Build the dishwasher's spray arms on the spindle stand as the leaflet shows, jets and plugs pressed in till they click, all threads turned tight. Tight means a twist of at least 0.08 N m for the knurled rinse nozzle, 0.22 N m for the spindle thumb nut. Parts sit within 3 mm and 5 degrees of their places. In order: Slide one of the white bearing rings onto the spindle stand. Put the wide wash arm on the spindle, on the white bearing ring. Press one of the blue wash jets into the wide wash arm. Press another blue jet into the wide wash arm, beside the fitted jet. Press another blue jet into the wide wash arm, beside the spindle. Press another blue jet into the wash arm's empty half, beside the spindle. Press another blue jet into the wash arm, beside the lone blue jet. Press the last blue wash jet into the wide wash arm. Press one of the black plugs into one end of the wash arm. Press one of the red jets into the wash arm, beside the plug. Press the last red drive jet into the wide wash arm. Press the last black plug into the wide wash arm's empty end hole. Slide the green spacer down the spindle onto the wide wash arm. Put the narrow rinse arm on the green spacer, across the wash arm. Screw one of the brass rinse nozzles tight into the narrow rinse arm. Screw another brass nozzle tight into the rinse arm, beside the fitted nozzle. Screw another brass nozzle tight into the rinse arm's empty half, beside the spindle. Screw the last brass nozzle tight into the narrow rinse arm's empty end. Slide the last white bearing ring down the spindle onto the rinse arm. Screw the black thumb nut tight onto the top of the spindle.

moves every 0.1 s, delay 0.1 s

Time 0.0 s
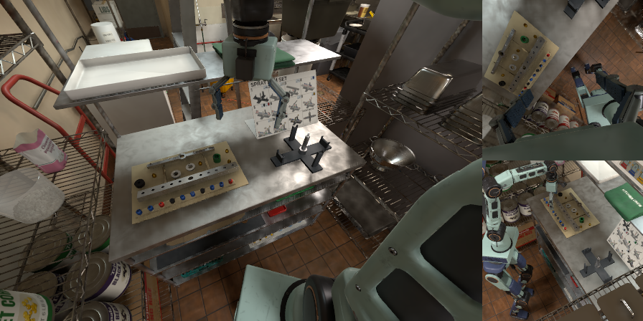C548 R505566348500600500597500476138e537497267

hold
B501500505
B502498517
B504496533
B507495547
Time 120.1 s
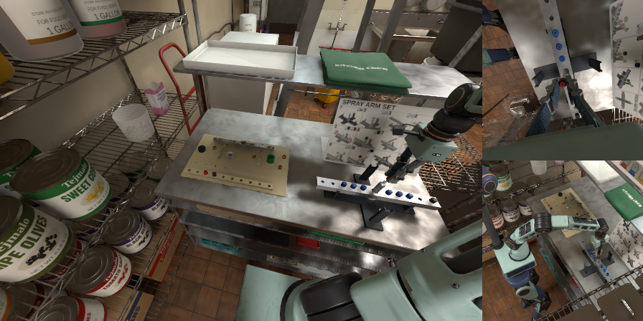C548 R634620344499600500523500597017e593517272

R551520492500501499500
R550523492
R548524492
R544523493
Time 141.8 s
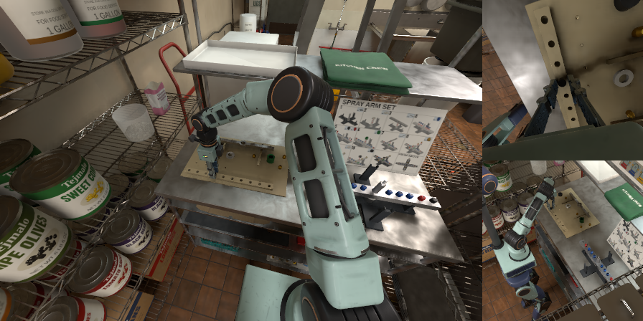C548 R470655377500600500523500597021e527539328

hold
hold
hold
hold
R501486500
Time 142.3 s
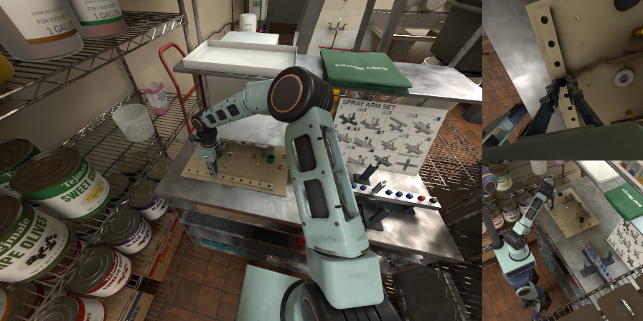C548 R470655377500600500523500597017e527539328

R504473500
R518470497
R533475495
R543483493
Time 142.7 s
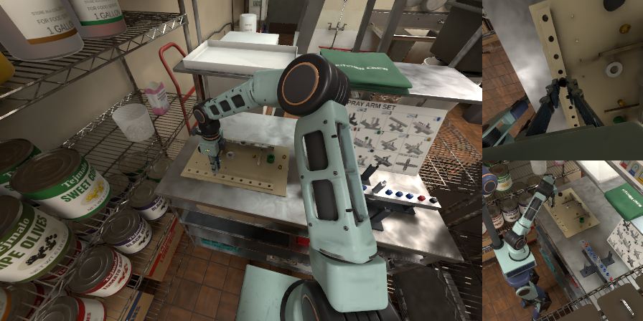C548 R476645376500600501523499597017e530533324

R549492492e533484487
R550497492
R550498492
R550497492
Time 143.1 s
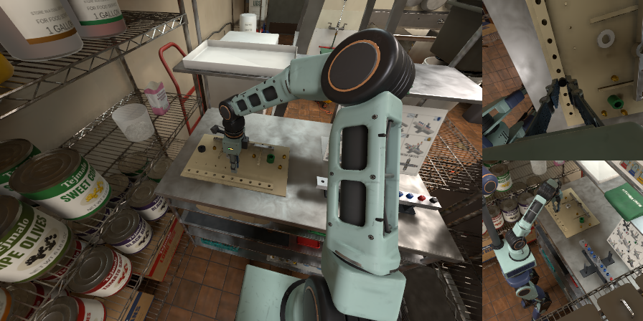C548 R497641372499600501523499597017e544524317

R550497492
R550497493
R550497492
R551497492
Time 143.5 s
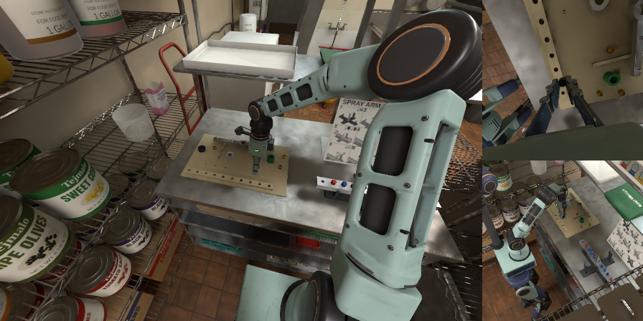C548 R519640369499600501523500597017e556519309

R550497492
R550497492
R550497492
R551497492e522498484
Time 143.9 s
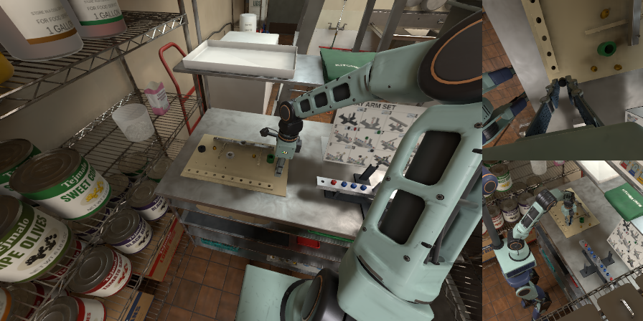C548 R541639365499600500523500597017e565515301

R550497493
R550497492
R550497492
R548497493
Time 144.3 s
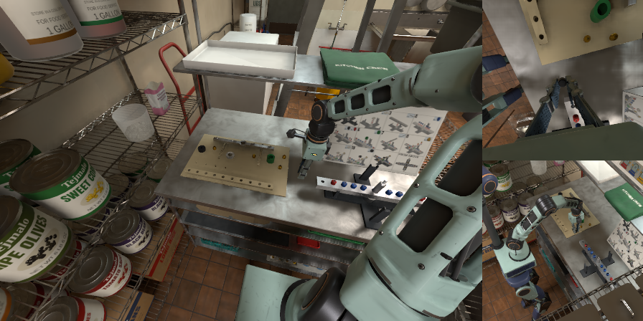C548 R564637361499600500523500597017e574514293

R545497493
R535498495
R522499496
R509500499
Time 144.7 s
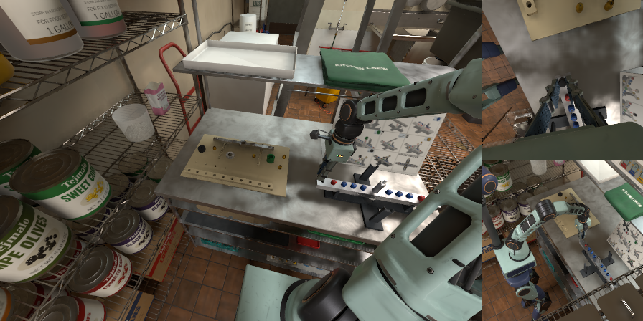C548 R581636359499600500523500597017e580514288

R502500500
hold
hold
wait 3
R504504499
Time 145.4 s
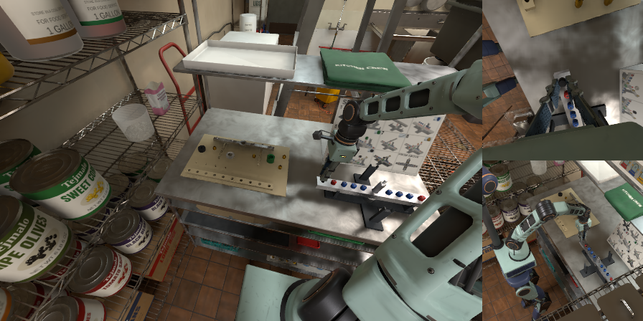C548 R582636358500600500523500597017e581515287

R508509498
R506510499
R502509500
R500508500
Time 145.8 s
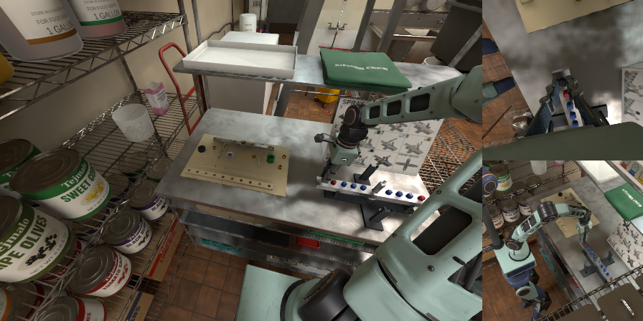C548 R584640358500600500523500597017e583516288

R500507500
hold
hold
hold
R500507500
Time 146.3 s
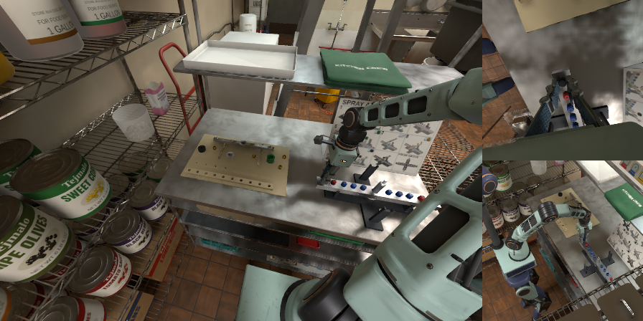C548 R585641358500600500523500597017e583517289

R500510500
R500512500
R500512500
R500510500
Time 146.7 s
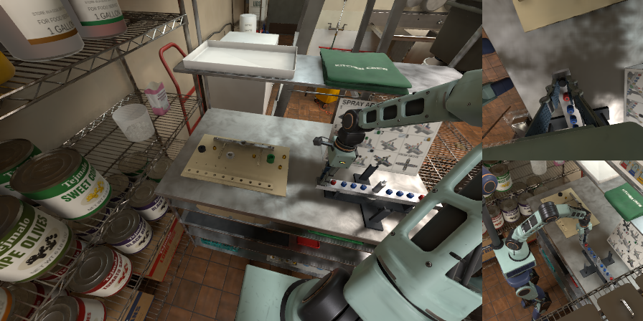C548 R585643358500600500523500597017e584517290

hold
hold
R500509500
R500505500
R500501499
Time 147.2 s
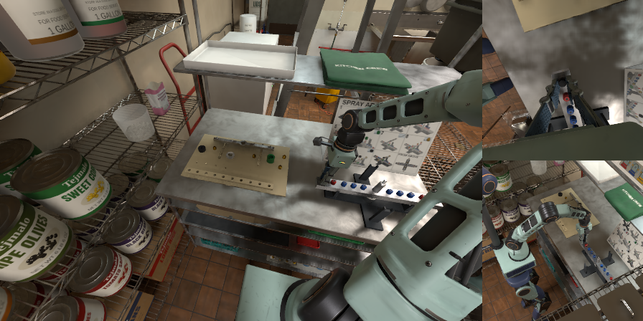C548 R585643359500600500523500597017e584518290

R500497499
R499495500
R499495500
hold
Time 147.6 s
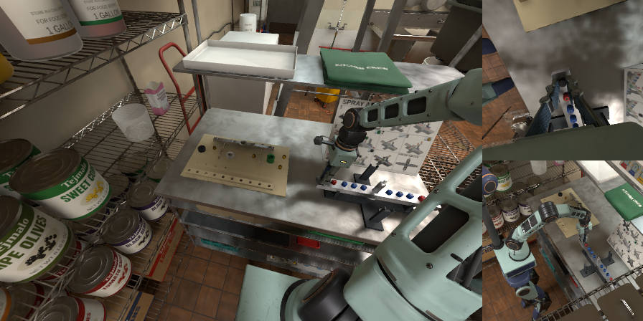C548 R584642358500600500523500597017e583517289

hold
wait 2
R500499500500500500510
hold
hold
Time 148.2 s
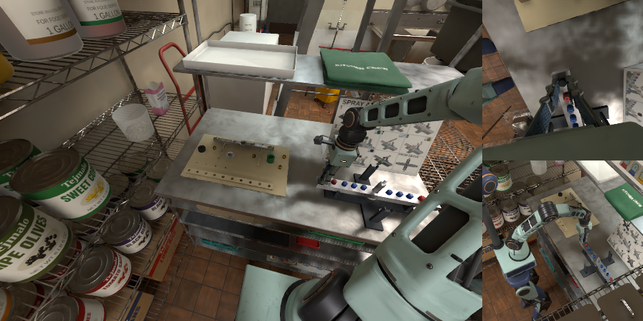C548 R584641358500600500523500597020e583517289

hold
hold
hold
R495489504500500500524
R488479510
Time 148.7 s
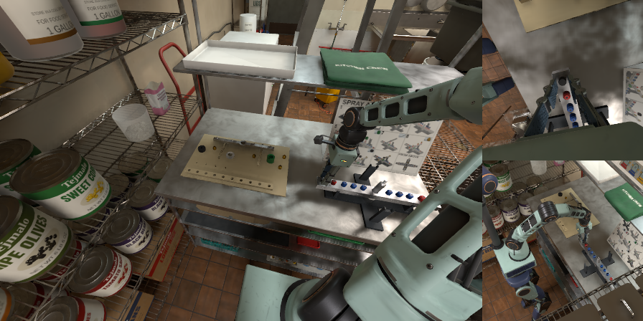C548 R584641358500600500523500597028e583516289

R476485522
R467498531e494510524
R463507535e494516531
R461509535
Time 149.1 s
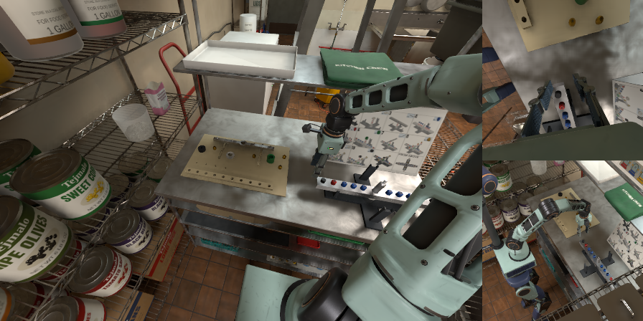C548 R573636368500600500523500597052e580517293

R461510535
R461511536
R462511535
R463510534
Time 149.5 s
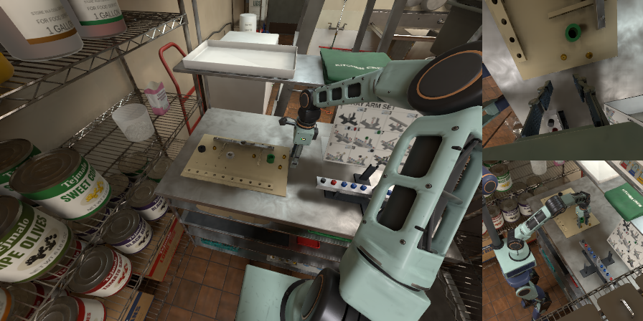C548 R556641384500600499523501597052e574525308

R462509534
R465509531
R473507524
R484505516
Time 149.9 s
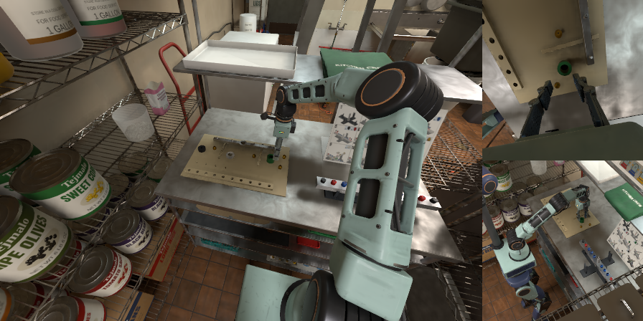C548 R540645398500600499523501597052e565536322

R493502507
R498500502
hold
hold
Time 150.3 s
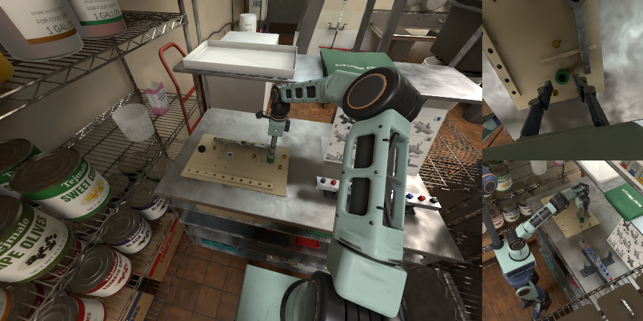C548 R537645401500600500523500597052e562539325

hold
R500508499
R500516499
R500521499
R501521499
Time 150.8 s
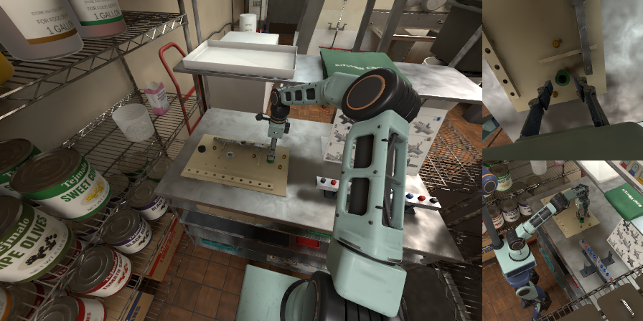C548 R537649401500600500523500597052e562540326

R500517500
R500510500
R500505500
hold
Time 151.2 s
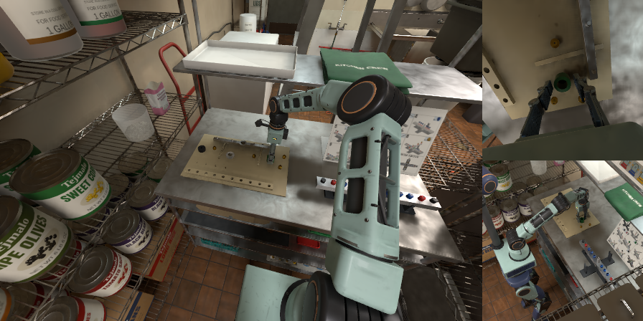C548 R537656401500600500523500597052e562543328

hold
hold
R500500500500501500460
R500500500500501500460
R500500500500500500460
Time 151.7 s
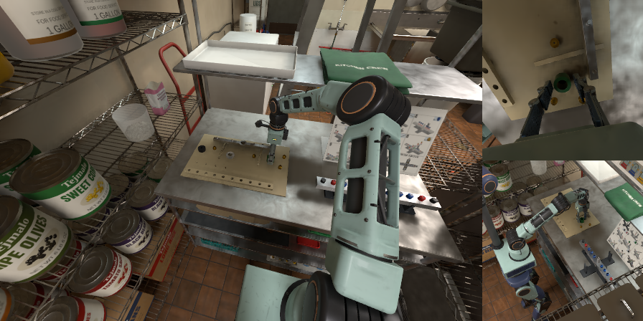C548 R537656401500600500524500597051e562544328

R500500500500499500460
R500500500500500500465
hold
hold
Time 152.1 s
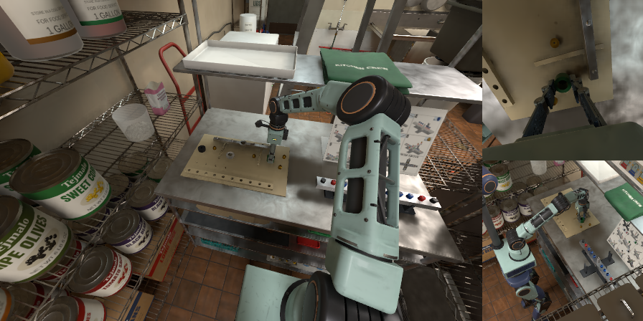C548 R537656401500600500524500597034e562544328

hold
R506489497e507494494
R513478492
R525475485
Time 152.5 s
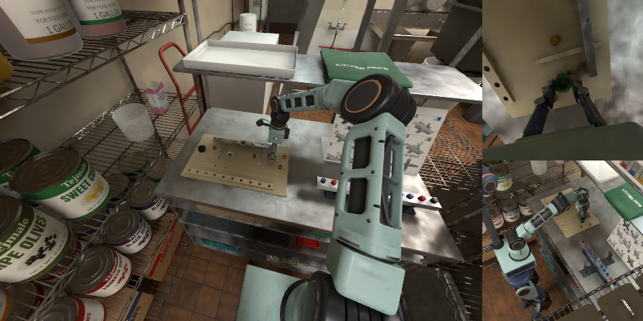C548 R539653400500600500524500597034e563542327

R536479479
R541483477
R544485476
R543486476
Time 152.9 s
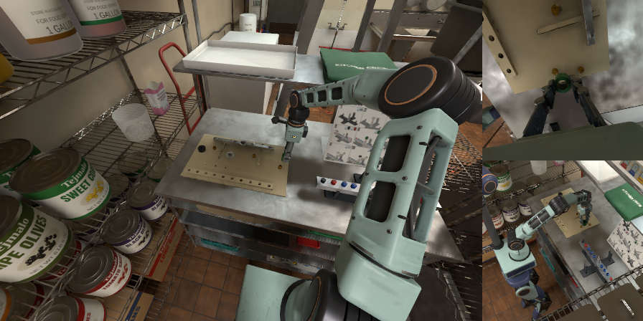C548 R555644391500600501524499597034e571532317

R543486476
R543486476
R543486476e518489474
R542486476e517490474
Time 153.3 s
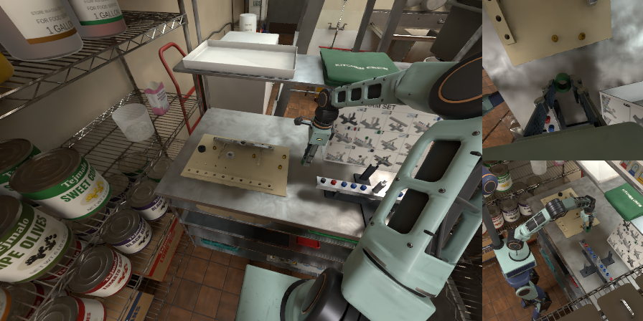C548 R574638380500600501524500597034e579525305

R543487476
R543486476
R543486476
R543486476
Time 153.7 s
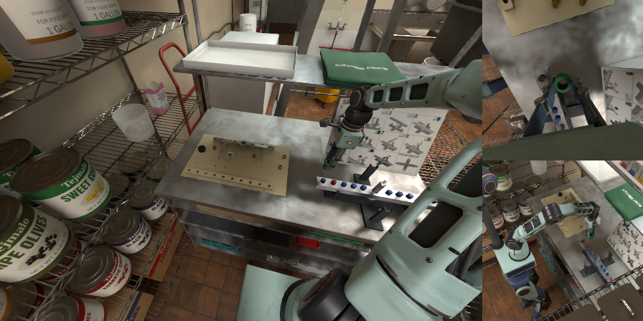C548 R593632369500600500524500597034e586521293

R543486475
R543487476
R542486477
R542487476
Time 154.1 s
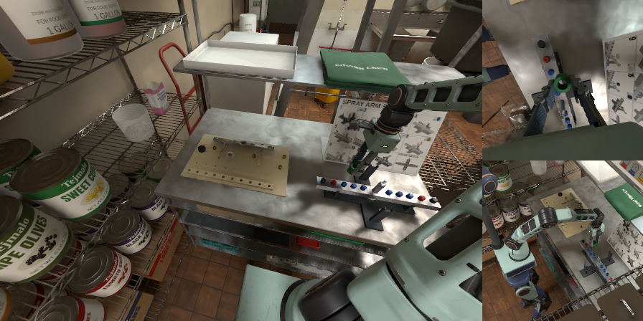C548 R612626358499600500524500597034e590518283

R539488478
R529491484e508502488
R518494491
R508497495
